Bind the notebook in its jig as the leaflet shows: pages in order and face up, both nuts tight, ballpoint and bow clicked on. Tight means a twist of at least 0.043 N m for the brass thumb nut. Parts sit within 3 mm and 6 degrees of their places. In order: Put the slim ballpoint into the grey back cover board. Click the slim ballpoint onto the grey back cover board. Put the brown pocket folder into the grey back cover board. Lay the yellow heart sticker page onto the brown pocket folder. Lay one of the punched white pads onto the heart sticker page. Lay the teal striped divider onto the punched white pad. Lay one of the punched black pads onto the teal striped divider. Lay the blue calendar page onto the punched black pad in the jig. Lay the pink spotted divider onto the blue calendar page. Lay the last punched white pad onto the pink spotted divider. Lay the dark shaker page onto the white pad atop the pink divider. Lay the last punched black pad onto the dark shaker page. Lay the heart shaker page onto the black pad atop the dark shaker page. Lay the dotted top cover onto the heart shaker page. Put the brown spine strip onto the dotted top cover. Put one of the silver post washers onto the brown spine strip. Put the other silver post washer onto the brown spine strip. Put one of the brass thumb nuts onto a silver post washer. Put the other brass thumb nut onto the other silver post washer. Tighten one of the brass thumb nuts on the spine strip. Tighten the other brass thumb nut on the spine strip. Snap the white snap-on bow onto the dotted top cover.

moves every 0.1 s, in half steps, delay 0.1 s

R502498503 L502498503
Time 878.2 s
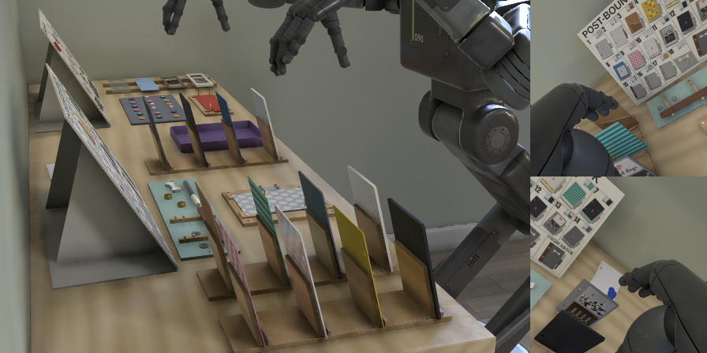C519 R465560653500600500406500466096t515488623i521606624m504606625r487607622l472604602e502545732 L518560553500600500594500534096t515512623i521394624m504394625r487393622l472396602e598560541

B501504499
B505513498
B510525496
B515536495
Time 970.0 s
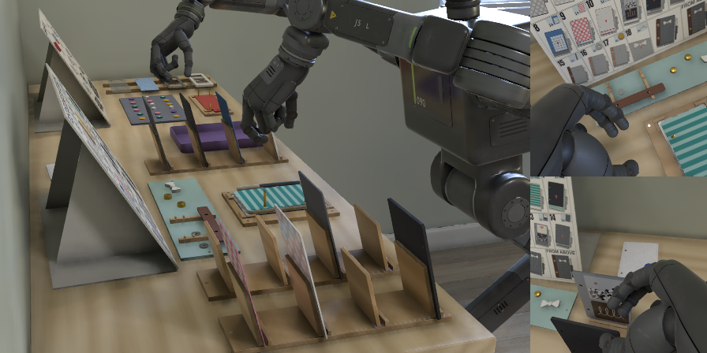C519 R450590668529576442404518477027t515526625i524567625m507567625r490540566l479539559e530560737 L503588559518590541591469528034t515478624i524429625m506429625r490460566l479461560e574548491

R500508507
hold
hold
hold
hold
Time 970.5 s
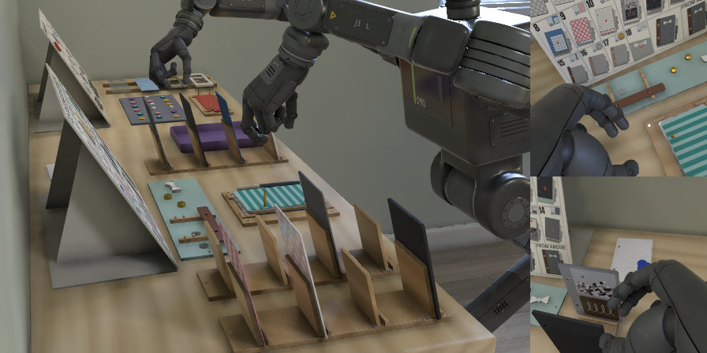C519 R450592670529576442404518477027t515526625i524567625m507567625r490540566l479539559e531561737 L503588559518590541591469528034t515478624i524429625m506429625r490460566l479461560e574548491

R504496495
hold
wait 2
R506506491t500504500i500498500m500497500
R510516482t500506500i500496500m500495500
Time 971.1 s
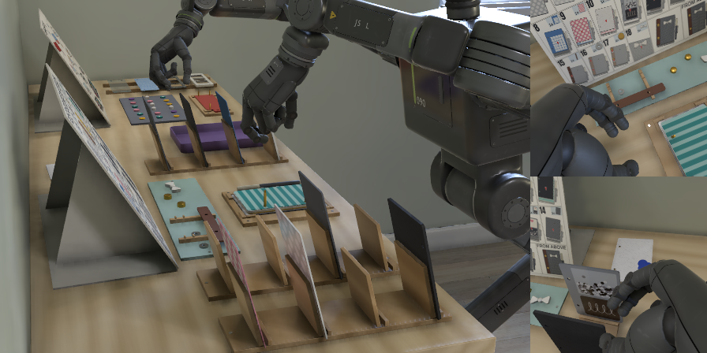C519 R450592670529576442404518477026t515526625i524567625m507567625r490540566l479539559e531561737 L503588559518590541591469528034t515478624i524429625m506429625r490460566l479461560e574548491

R514526477t500506500i500496500
R514528474t500505500i500496500m500495500
R514526477t500505500i500496500m500495500
R513522480t500505500i500496500m500495500
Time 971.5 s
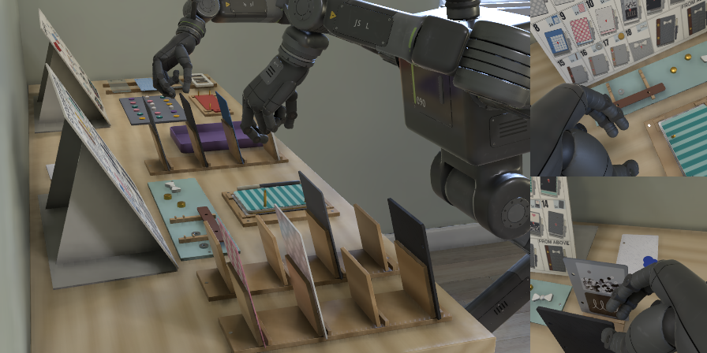C519 R452597666529576442404518477014t515533625i524562625m507561625r490540566l479539559e531562737 L503588559518590541591469528034t515478624i524429625m506429625r490460566l479461560e574548491

R510512489t499505500i500495500m500495500
Rt499505500i500495500m500495500
R503498498t500506500i500495500m500495500
Rt500501500i499495500m499499500
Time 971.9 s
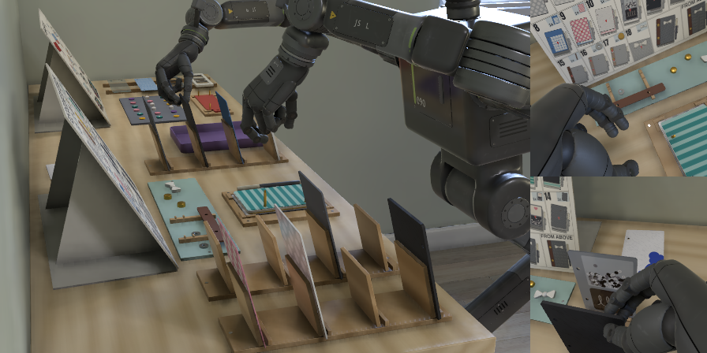C519 R453600664529576442404518477003t515538625i524556625m507555626r490540566l479539559e531562737 L503588559518590541591469528034t515478624i524429625m506429625r490460566l479461560e574548491

Rt500500499i499495500
Rt502517493i498494497m499492496r500500499l500500499
Rt504532485i497488494m499485492r500500497l500500497
Rt506542477i496483491m499481489l501500497
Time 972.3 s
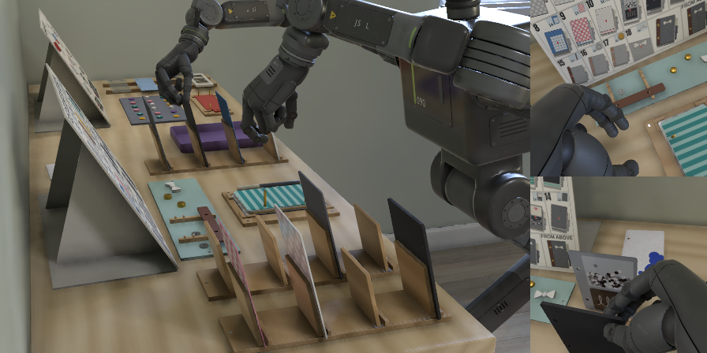C519 R453600664529576442404518477000t515540624i524554625m506554625r490540565l479539559e531562737 L503588559518590541591469528034t515478624i524429625m506429625r490460566l479461560e574548491

R502496499t505539478i496482491r500500497
R502492499r500500497l501501498
R502474496m499480488l500500498
R507452486r500500497l500500498
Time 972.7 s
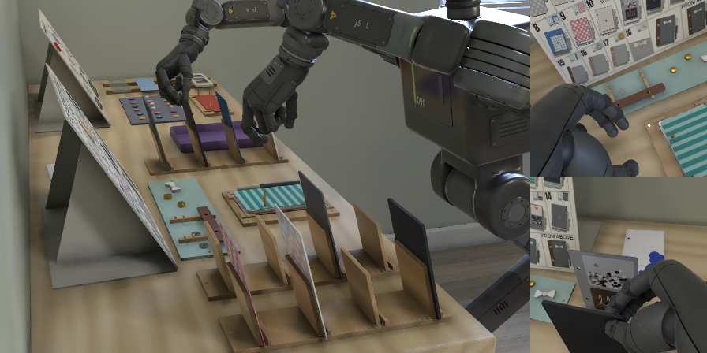C519 R453599664529576442404518477000t515541624i524554625m505554625r490540561l479540555e531562737 L503588559518590541591469528034t515478624i524429625m506429625r490460566l479461560e574548491

R522436453l500500498
R537436417r500501497l500501498e485470484
R544450387500500496500e473458472
R546470371502500489500
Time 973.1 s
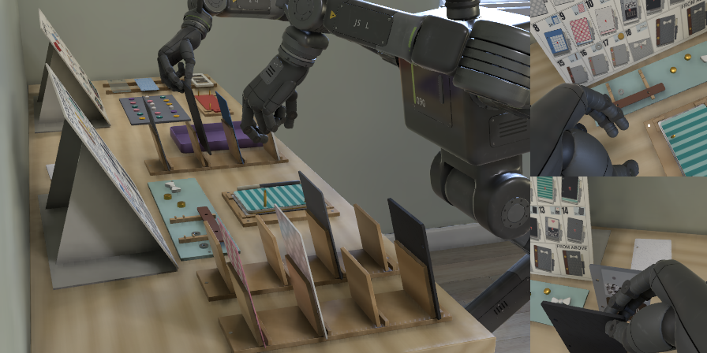C519 R458589653529576442404518477000t515541624i524554625m506554625r490541558l479540553e528557735 L503588559518590541591469528034t515478624i524429625m506429625r490460566l479461560e574548491

R547494373508500471500r499501498l500501499
R549512383513500456500
R547524399516500443500
R543530415518500439500r500502499l500501499e437470409
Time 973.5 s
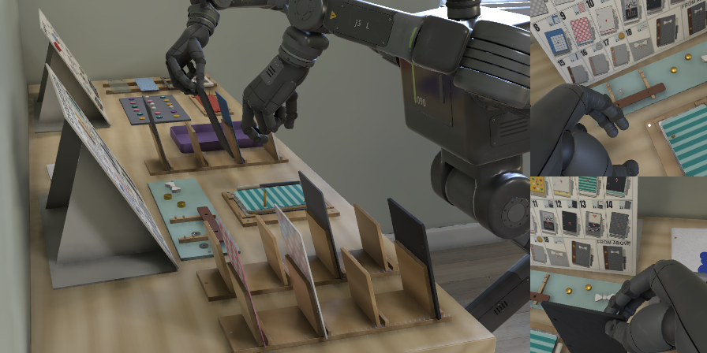C519 R467588629545572446411540479000t515541624i524554625m506554625r490542556l478541552e516549721 L503588559518590541591469528034t515478624i524429625m506429625r490460566l479461560e574548491

R540534429520500438500
R539538435521502439500
R537544439523502440500
R536550444526504441500
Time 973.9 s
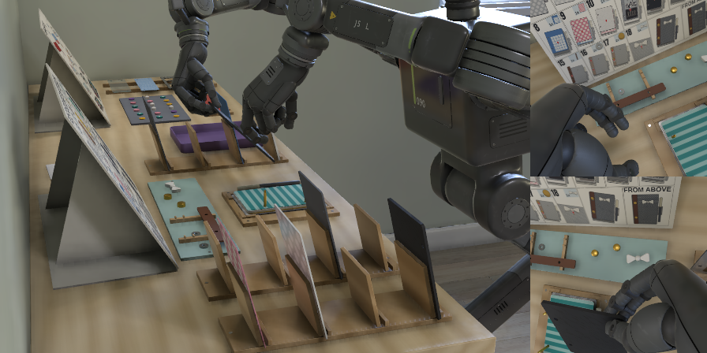C519 R476595616571554454435575488000t515541624i524554625m506554625r490543556l478542551e505547702 L503588559518590541591469528034t515478624i524429625m506429625r490460566l479461560e574548491

R533556451528504440500
R530560455529504441500e460540397
R530564457528504444500e466550398
R527566461526504448500e474558403
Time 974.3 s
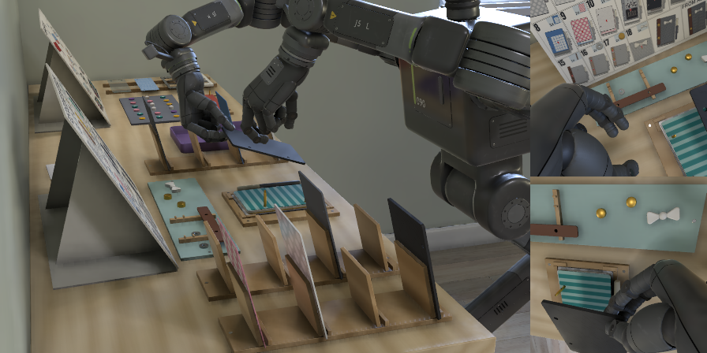C519 R482605606587530460470595505000t515541624i524554625m506554625r490543556l478542551e497554683 L503588558518590541591469528034t515478624i524429625m506429625r490460566l479461560e574548491

R522566474520504461500
R512554485510502479500
R506534498505500492500
hold
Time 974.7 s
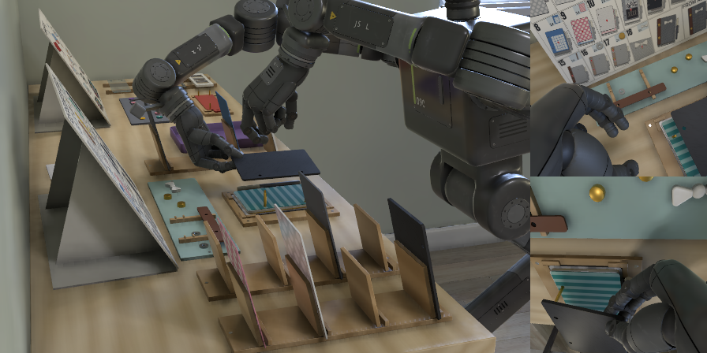C519 R486617601591514461492598517000t515541624i524554625m506554625r490543556l478542551e494563673 L503588558518589541591469528034t515478624i524429625m506429625r490460566l479461560e574548491

R501500502
hold
hold
hold
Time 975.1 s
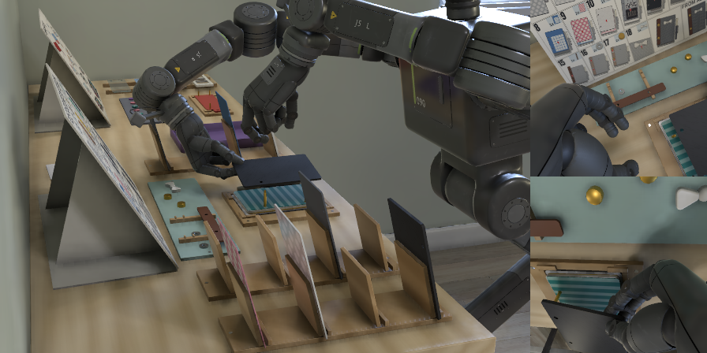C519 R486618601591514461493598518000t515541624i524554625m506554625r490543556l478542551e494564673 L503588558518589541591469528034t515478624i524429625m506429625r490460566l479461560e574548491

hold
R500498504
hold
hold
hold
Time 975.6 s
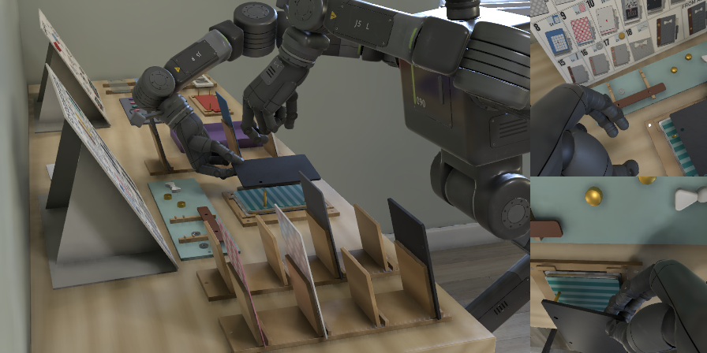C519 R486618601591514461493598518000t515541624i524554625m506554625r490543556l478542551e494564673 L503588558518589541591469528034t515478624i524429625m506429625r490460566l479461560e574548491

R508498490503498501500
R510498479504496502500
R510498479
R507498488
R503498498
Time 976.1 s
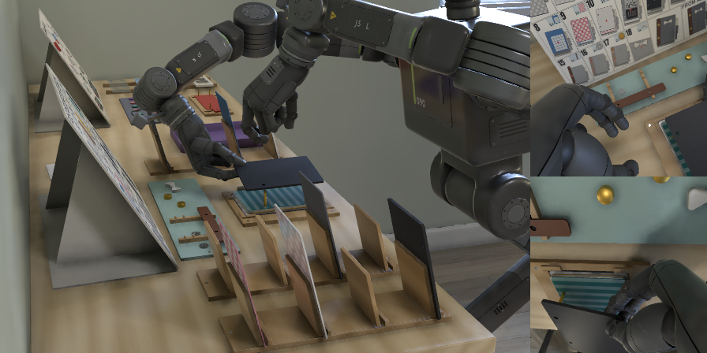C519 R487618598592516463491598519000t515541624i524554625m506554625r490543556l478542551e494563670 L503588558518589541591469528034t515478624i524429625m506429625r490460566l479461560e574548491

hold
hold
hold
R503506501500498500500
R503512501
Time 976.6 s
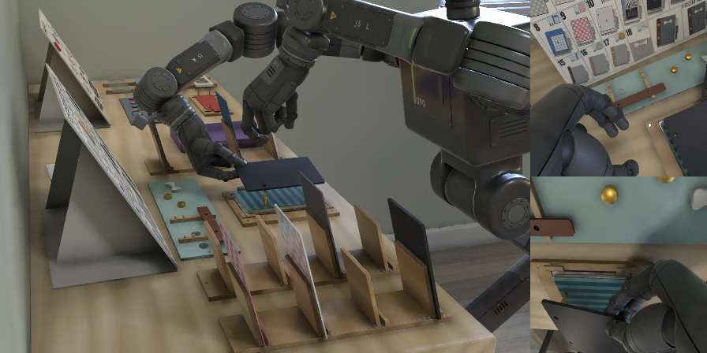C519 R487618598592515463491598519000t515541624i524554625m506554625r490543556l478542551e494564670 L503588558518589541591469528034t515478624i524429625m506429625r490460566l479461560e574548491

R503516501
R501514502
R501510502
hold
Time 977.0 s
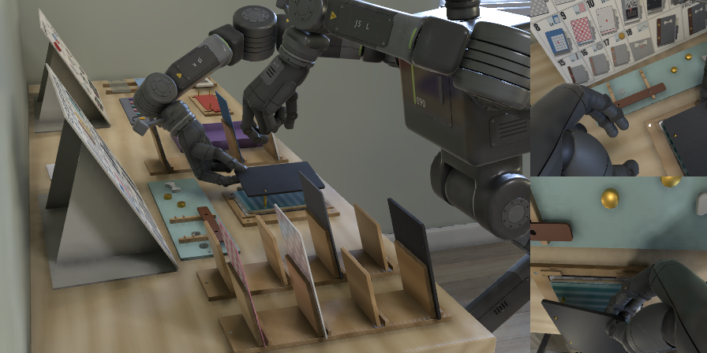C519 R487621598592515464491598519000t515541624i524554625m506554625r490543556l478542551e494566669 L503588558518589541591469528034t515478624i524429625m506429625r490460566l479461560e574548491

Rt506537479m498479487
hold
hold
R503496501t502520491i498491496m499489494
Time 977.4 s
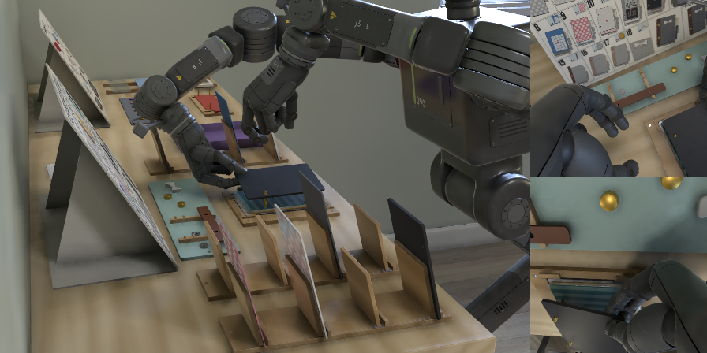C519 R487622598592515464491598519000t515541624i524554625m506554625r490543556l478542551e494566669 L503588558518589541591469528034t515478624i524429625m506429625r490460566l479461560e574548491

R503494501t499500500i499500500m499500500
R501492502t500499500i500501500m500501500
Rt500499500i500502500m500502500
R501494502t500499500i500502500m500502500
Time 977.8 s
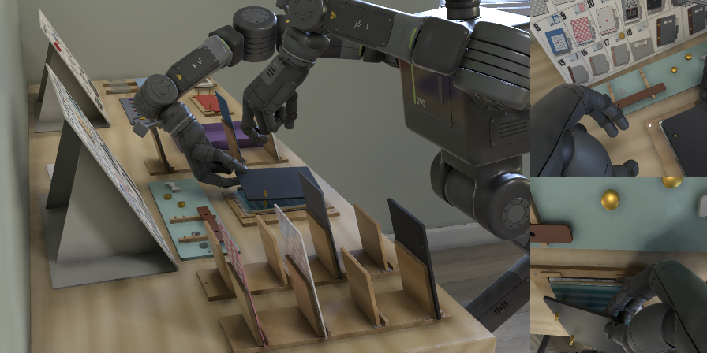C519 R487621598592516464491598519002t515538625i524555625m506556626r490543556l478542551e494565669 L503588558518589541591469528034t515478624i524429625m506429625r490460566l479461560e574548491

R499496503t500499500i500503500m500502500
R484492508t500492499i500508500m500508499r500498504l500499503
R471484514t500488499i500511500m500511499
R466456517499500503500t500490500i500508500r500498507l501498506
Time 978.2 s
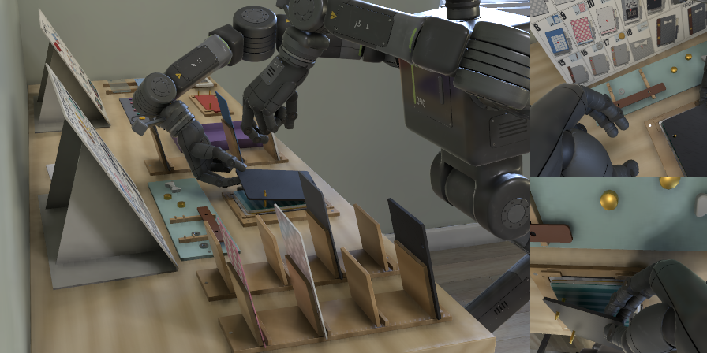C519 R485620598592515464491598519013t515534624i524561625m506562625r490542558l478541552e494566668 L503588558518589541591469528034t515478624i524429625m506429625r490460566l479461560e574548491

R473426522496500509500r500500504l500499503e505454511
R486404542488498526500m500501500r500500504l500500503
R499398565481496545500m500499500l500500502
R506400579474496557500r500500502
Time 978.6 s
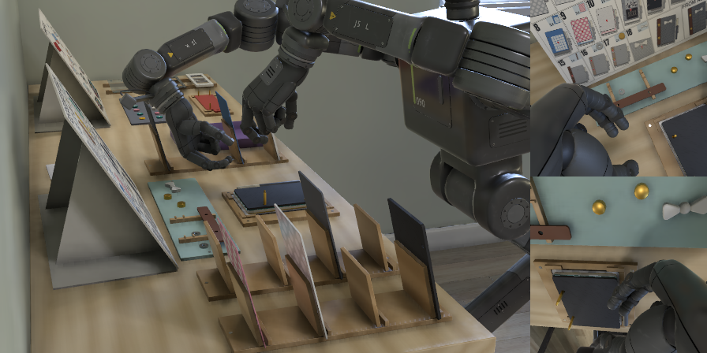C519 R480607604590524464480597515027t515526625i524567625m506568625r490541563l478540557e497553679 L503588558518589541591469528034t515478624i524429625m506429625r490460566l479461560e574548491

R506406584474496559500
R504414588475496561500r500499501l501500501
R501420594475494561500r500499501e576466634
R499432603475494561500
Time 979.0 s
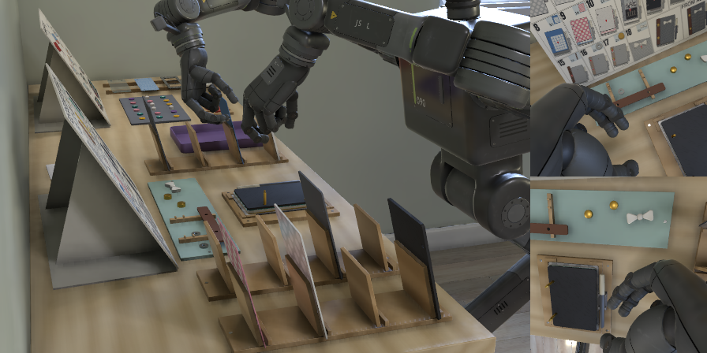C519 R480590620575552459442582498027t515526625i524567625m506567625r490541565l478540559e509542708 L503588559518589541591469528034t515478624i524429625m506429625r490460566l479461560e574548491

R496444612476496558500l500499501
R489460623476496558500
R483476634476496556500
R478492637477496553500
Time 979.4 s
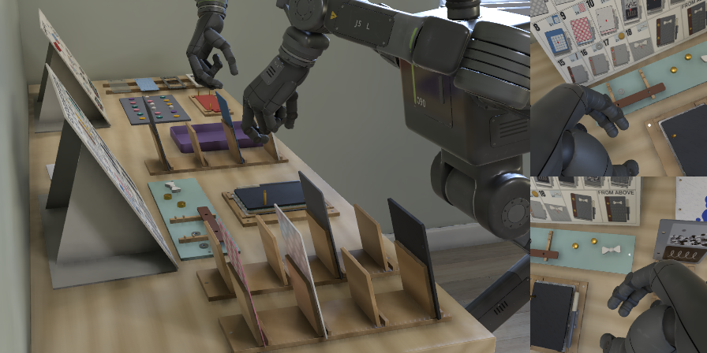C519 R477581643551570451415551484027t515526625i524567625m506567625r490540566l478539560e528551732 L503588559518589541591469528034t515478624i524429625m506429625r490460566l479461560e574548491

R477506635481496548500
R478528618486498537500
R479546601490498525500
R484552572
